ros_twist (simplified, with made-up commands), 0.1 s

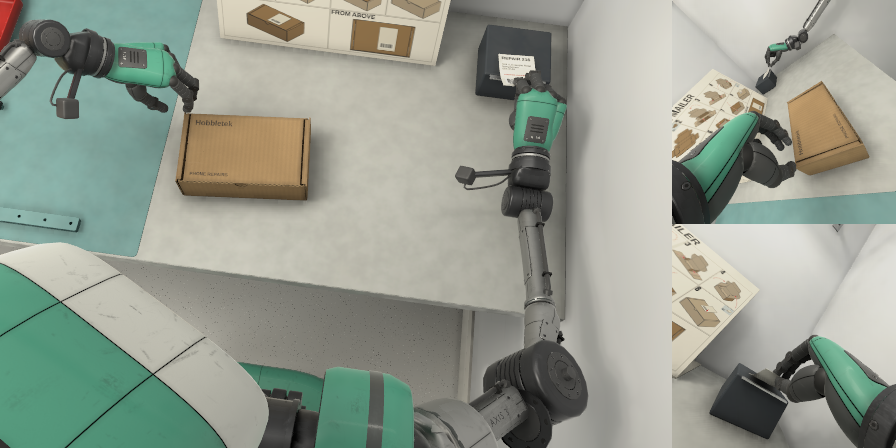R 681 -427 911, 87 -1 -50, 50 -1 87, 0, tips 15 41 124, 24 51 125, 7 52 125, -10 42 56, -22 42 51. L 545 144 929, 4 -17 -98, -27 95 -18, 24, tips 15 -27 124, 24 -66 125, 6 -66 125, -10 -40 66, -21 -39 59. Base. Camera 49 -169 1829, 34 2 -94, 14 -99 3

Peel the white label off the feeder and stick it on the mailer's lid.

right_twist: {linear: {x: -0.045, y: 0.155, z: 0.094}, angular: {x: 0.00, y: 0.00, z: 0.00}}
right_gripper: {position: 0.000}
right_thumb: {thumb_x: 0.000, thumb_y: 0.000, thumb_z: 0.000}
right_index: {index_x: 0.000, index_y: 0.000, index_z: 0.000}
right_middle: {middle_x: 0.000, middle_y: 0.000, middle_z: 0.000}
right_ring: {ring_x: 0.000, ring_y: 0.000, ring_z: 0.000}
right_little: {little_x: 0.000, little_y: 0.000, little_z: 0.000}
left_twist: {linear: {x: 0.000, y: 0.000, z: 0.000}, angular: {x: 0.00, y: 0.00, z: 0.00}}
left_gripper: {position: 0.024}
left_thumb: {thumb_x: 0.000, thumb_y: 0.000, thumb_z: 0.000}
left_index: {index_x: 0.000, index_y: 0.000, index_z: 0.000}
left_middle: {middle_x: 0.000, middle_y: 0.000, middle_z: 0.000}
left_ring: {ring_x: 0.000, ring_y: 0.000, ring_z: 0.000}
left_little: {little_x: 0.000, little_y: 0.000, little_z: 0.000}
cmd_vel: {linear: {x: 0.000, y: 0.000}, angular: {z: 0.00}}
